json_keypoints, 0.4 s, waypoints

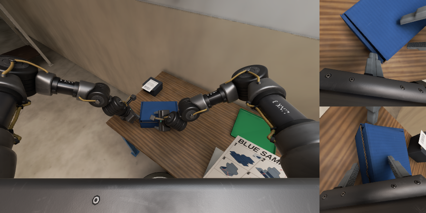R 475 19 86, 46 45 -76, 84 4 53, 76. L 492 135 93, 27 -35 -90, -79 -61 0, 0. Base. Head 0 54. Camera 124 -1 711, 59 0 -81, 0 -100 0
{"right": {"points": [419.6, -35.5, 177.4, 434.4, 17.1, 60.3, 515.5, 21.0, 111.6]}, "left": {"points": [460.4, 177.2, 200.8, 484.4, 128.8, 93.2, 500.2, 141.0, 93.1]}, "base": [0.0, 0.0, 0.000], "head": [-0.001, 0.944]}

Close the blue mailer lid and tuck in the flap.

{"right": {"points": [417.4, -34.9, 158.0, 431.4, 17.6, 40.7, 512.7, 21.7, 91.5]}, "left": {"points": [460.2, 181.6, 208.4, 484.2, 133.7, 100.6, 500.1, 145.9, 100.6]}, "base": [-0.1, 0.0, 0.000], "head": [-0.004, 0.944]}
